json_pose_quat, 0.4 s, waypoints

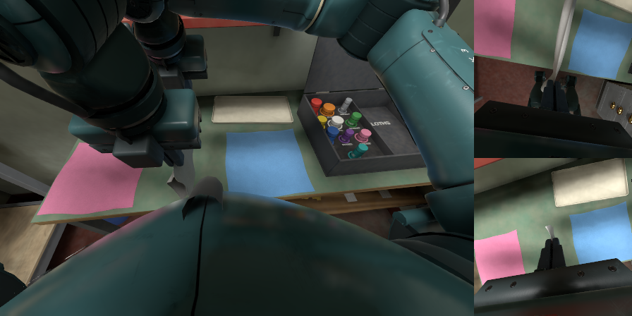R 447 52 235, 40 -3 -91, -7 -100 0, 2. L 268 66 239, 21 -1 -98, -8 -100 0, 2. Base. Head -8 55. Camera 101 -10 460, 57 -8 -82, -14 -99 0
{"right": {"position": [0.447, 0.052, 0.235], "rotation": [0.009, 0.978, -0.035, 0.207], "gripper": 0.002}, "left": {"position": [0.268, 0.066, 0.239], "rotation": [0.003, 0.994, -0.039, 0.104], "gripper": 0.002}, "base": [0.000, 0.000, 0.000], "head": [-0.141, 0.959]}

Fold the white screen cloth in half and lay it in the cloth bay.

{"right": {"rotation": [0.009, 0.977, -0.035, 0.208], "gripper": 0.005}, "left": {"position": [0.268, 0.065, 0.239], "gripper": 0.005}, "base": [0.000, -0.030, -0.004], "head": [-0.143, 0.957]}
